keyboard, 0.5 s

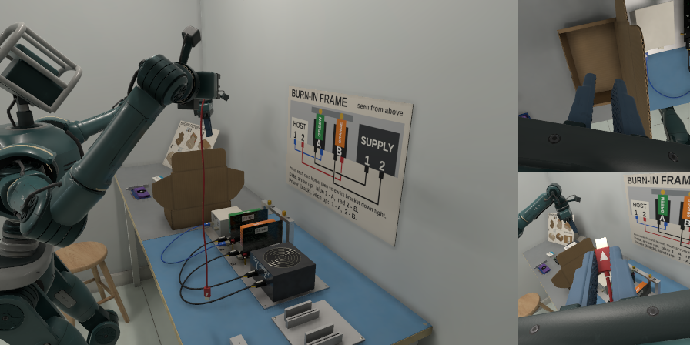R -115 71 796, 18 15 97, 98 0 -18, 15. L -197 302 1437, 11 99 -1, 0 -1 -100, 19. Base. Camera 669, 0 31 95, 100 0 0

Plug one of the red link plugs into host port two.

R> a4 f19 w12 q3 x15
